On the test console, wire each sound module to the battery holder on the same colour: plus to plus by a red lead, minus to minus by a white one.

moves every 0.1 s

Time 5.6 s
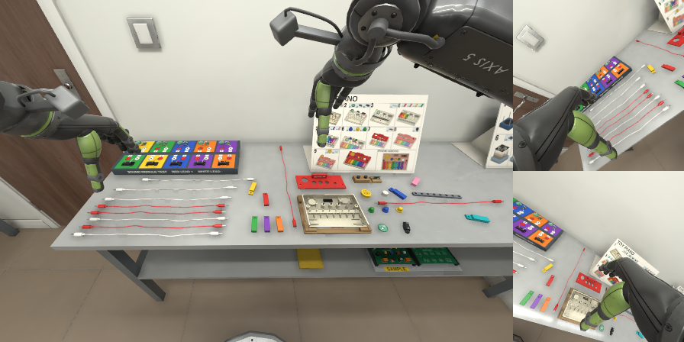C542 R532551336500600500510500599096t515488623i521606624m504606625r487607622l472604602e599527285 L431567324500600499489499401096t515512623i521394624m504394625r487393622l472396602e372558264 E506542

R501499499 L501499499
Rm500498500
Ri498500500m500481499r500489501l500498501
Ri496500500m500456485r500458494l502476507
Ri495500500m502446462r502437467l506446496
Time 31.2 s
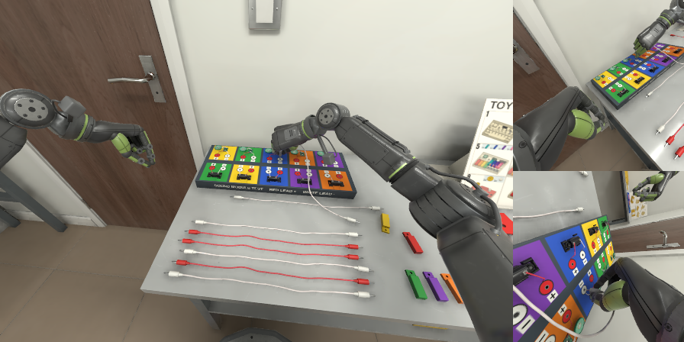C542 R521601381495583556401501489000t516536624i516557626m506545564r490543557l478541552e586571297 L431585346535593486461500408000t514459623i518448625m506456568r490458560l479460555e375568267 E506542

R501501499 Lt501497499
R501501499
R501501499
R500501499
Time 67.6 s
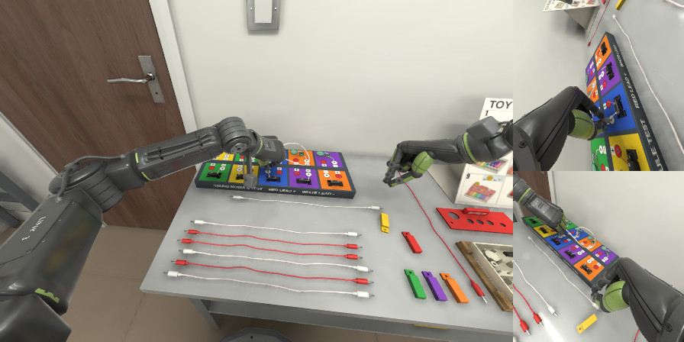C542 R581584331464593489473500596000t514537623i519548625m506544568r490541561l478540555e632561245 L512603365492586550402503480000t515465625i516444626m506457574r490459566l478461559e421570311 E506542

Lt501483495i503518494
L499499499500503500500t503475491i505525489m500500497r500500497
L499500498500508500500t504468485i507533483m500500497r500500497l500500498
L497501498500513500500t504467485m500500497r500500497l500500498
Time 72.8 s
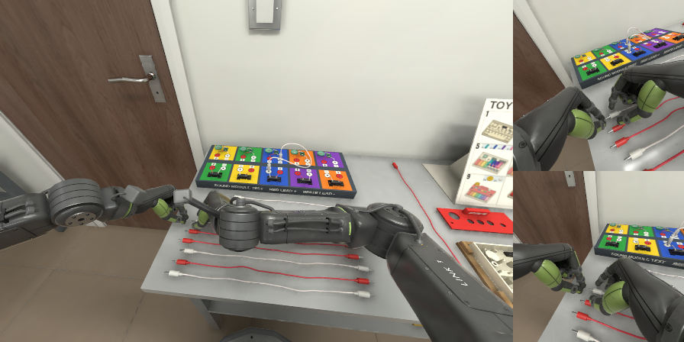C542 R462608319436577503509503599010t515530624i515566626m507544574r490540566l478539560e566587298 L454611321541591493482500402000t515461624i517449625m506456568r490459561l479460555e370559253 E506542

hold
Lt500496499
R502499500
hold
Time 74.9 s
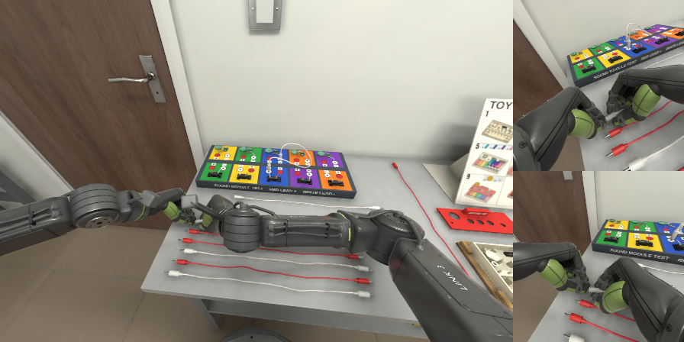C542 R463614321436577503510503599002t515535623i516560625m506544569r490541561l478540555e568590296 L457616324541591493482501402000t515460624i518450625m506456568r490459561l479460555e371563258 E506542

hold
Rt500501500i500498499 Lt500494499i500504499
hold
L501503499
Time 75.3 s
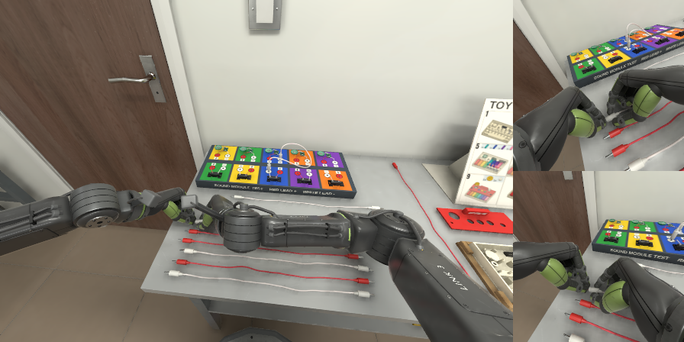C542 R463614321436577503509503599001t515535623i516559624m506544569r490541561l478540555e568590296 L457616324541591493482501402000t515460624i517449625m506456568r490459561l479460555e371563258 E506542

hold
Ri500498500
Rt500502500m500500499l501500499
Ri501497499r500500499
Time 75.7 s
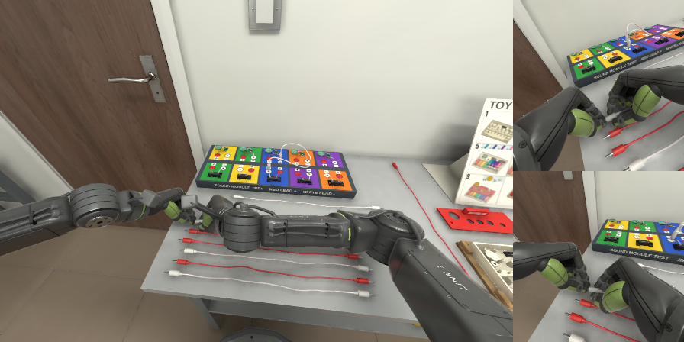C542 R463614321436577503509503599001t515535624i516559625m506544568r490541561l479540555e568590297 L457616324541591493482501402000t515460625i517449626m506456568r490459561l479460555e371563258 E506542

Rt500504499i501496499m500500498r500500498l500500498
Rt500505498i501494498m500500497r500501497l500501498
Rt500503499i500497499m500501498
Lt500495498i501506498
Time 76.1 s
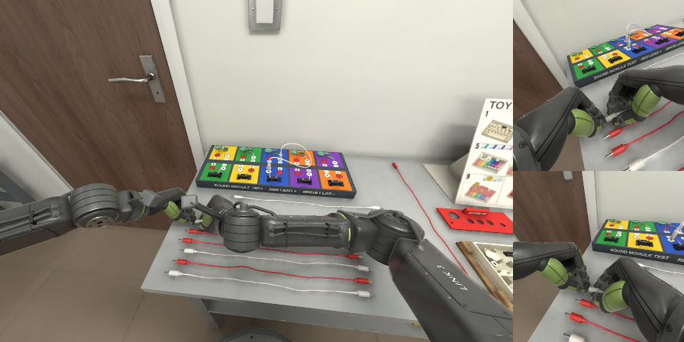C542 R463614321436577503509504599000t516536623i516558624m507544566r490542558l478541553e568590297 L457616324541591493482501402000t515460625i517449626m506456568r490459561l479460555e371563258 E506542

hold
Rr500500501
Lt500496498i501505498
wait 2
Lt500496499
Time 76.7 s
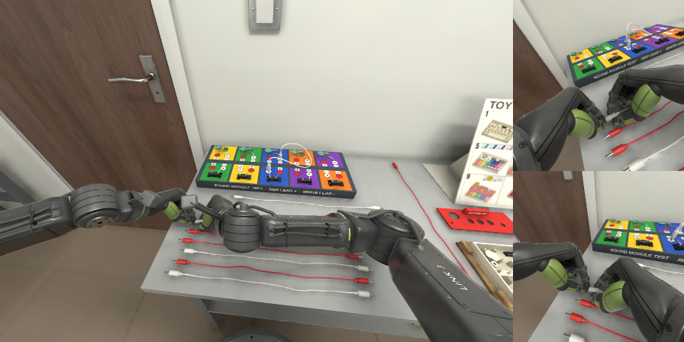C542 R463614321436577503509504599001t516536623i516558624m507545566r490542559l479541553e568590296 L457616324541591493482501402000t515459623i517450625m506456568r490459561l479460555e371563258 E506542

hold
R500501500 Li500503499
Li501504498
Rt499504499i500496499 Li501505498
Rt500505499i501495499r500500499 Lt500495499i501505498
Rt500507498i501494498m500500499r500500498l500500499 Li500504499
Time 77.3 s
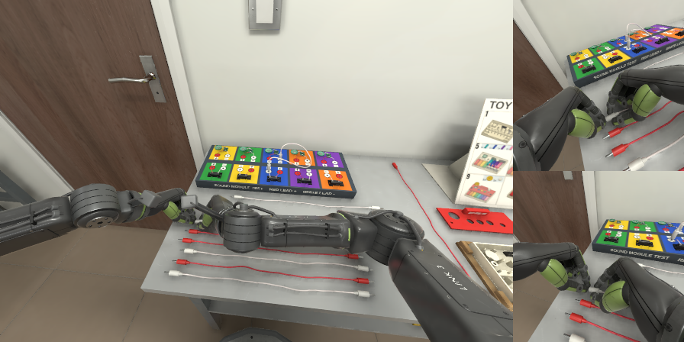C542 R463614321436577503509503599001t516536624i516558625m507545566r490542559l479541553e568591296 L457616324541591493482501402000t516459624i518450625m506456568r490459561l479460555e371563258 E506542

Rt500510497i502491497m500500498 L499499500t500493499i500507498
R500499501t500512496i502488496r499501498 L493489500t500492498
R500495500t500513496i502488496l500501499 L486477503
R501481500m500500499e497489505 L480469508500499501500t501495498i501505498
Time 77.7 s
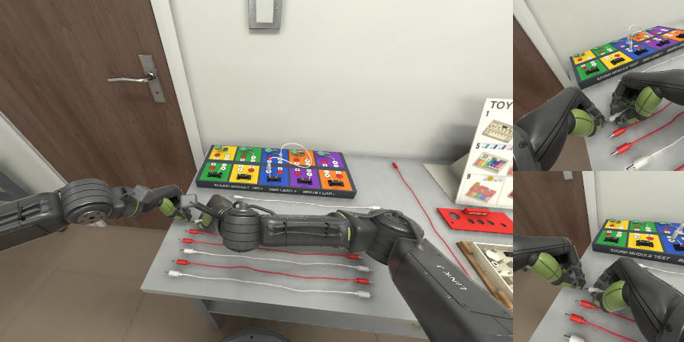C542 R463614321436577503509504599000t515537623i517558625m507545564r490543556l478542551e567590296 L454612324540591493482500402000t514458624i517450625m506456568r490459561l479460555e370560255 E506542

R502466500t501507498i501492498e498480509 L476467515500498501500t501494498i501506498m500500501
R507459503502498499500t501505498i500493498e503474510 L472467522500497501500t501496499i500502499r500500501l500500501
R516463508504494496500t501503499i500495498 L470468526501497501500t501496499i500500501m500500503r500501503l500500502
R533473518507489490500t501504499 L469468527501497501500t501494498i500503499l501501502
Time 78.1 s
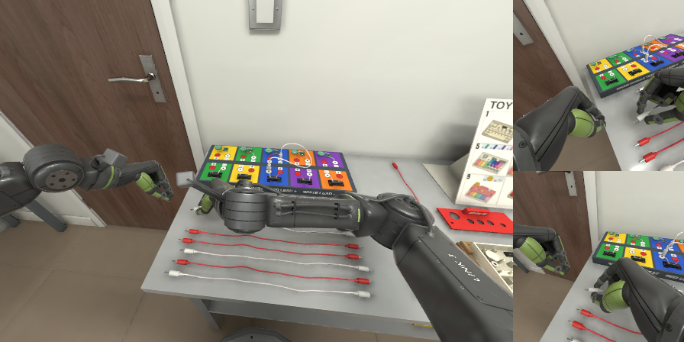C542 R466599323438579503506500600000t515536623i516558625m507545563r489543556l478542551e570580300 L442599334539592495486500401000t514460625i517449625m506457570r490459562l478460556e370558253 E506542

R547483525510484486500m500500501l501499501 L469468528500497501500t502483495i502514495m500500501r500500501l501500501
R554489529512481484500r500500501 L469468528500497501500t501492498i501507498m500500497r500500497l501499498
R556491529513481483500e550471486 L472471525501497501500t502495498i501505498l500500498
R555492529513481483500t501506498e546472483 L483482514t502498499i501501500m500500498r499500499l500500499
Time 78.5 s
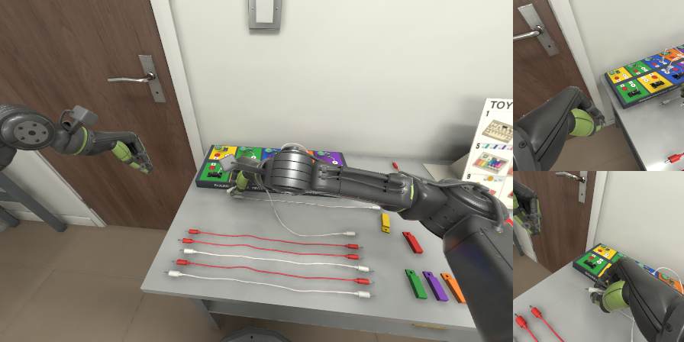C542 R488595334457590504479485597000t515536624i516558625m507545564r490543557l478541552e590568296 L428586345538592496490500400000t514459625i517449625m506456569r491459561l479460555e370558257 E506542

R555492528513481483500t501508498i501493498r500500499e540475481 L494493504500499501500t501498499i501500500m500500502r499500501l500500501
R555493527512480483500t502509497i502491497m500500499l500500499 Lm500500503r500500503l500500502
R556493527512480483500t502510497i502490497 Lt501494498i500503499m500500502r500500502
R556493528513481483500t502511496i502488496 Lt501495498r500499500
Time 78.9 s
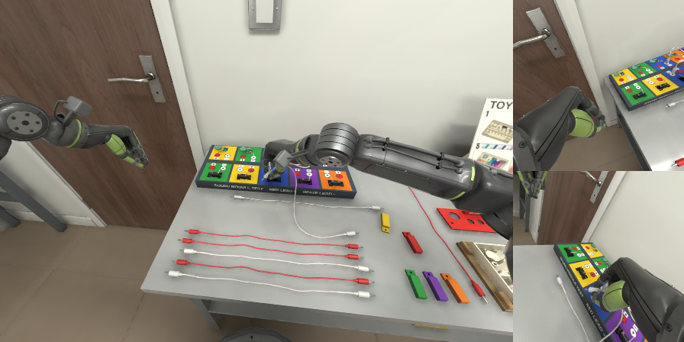C542 R512592347478597513448477582000t515537623i517558625m507545563r490543556l478541551e605559288 L427584347538593497491500400000t514460625i518449625m506457571r490460563l479460557e371558258 E506542

R555493528513481483500t502513495i502487495 Lt501496499i500501500
R555493527513480483500l500501500 Lt501496499i500502499
R556493527513480483500i502486495 L501499499t501494499i501503499m500500499r500500499l500500499
R556493526513480483500 Lt501495498m500500498
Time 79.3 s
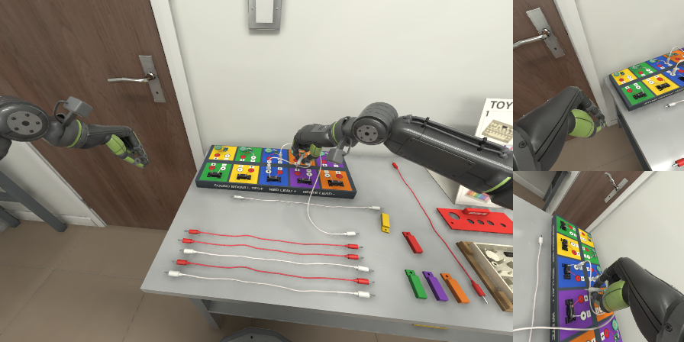C542 R536589360496596528422479560000t515537623i517558625m507545563r490543556l478542551e612556281 L427585347538593497491500400000t514459624i517448626m506457571r490459562l478460557e370558258 E506542

R556494526513480483500 Lr500500499l501500498
R556495526513480483500 Lr500500499l501500499
R553498525513481484500 Lm500500499
R543508520511485486500e501504499 Lr500500499
